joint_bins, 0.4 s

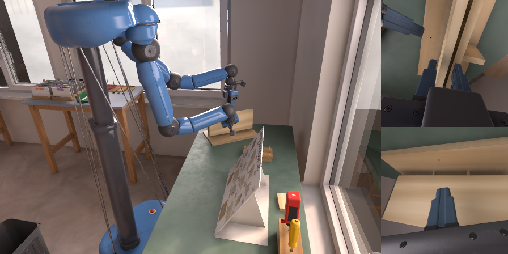R joints 1 4 94 35 -72 -82, 551 -97 909, 41 55 -73, -91 30 -29, 0. L joints -26 39 65 1 -103 -161, 597 -35 983, 0 -1 -100, 12 99 -1, 28. Torso joints 765. Base. Camera -235 -1308 1648, 36 81 -46, 90 -43 -6

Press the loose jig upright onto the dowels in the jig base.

123 129 143 119 113 146 0 137 143 106 151 129 203 0 128 128 128 128
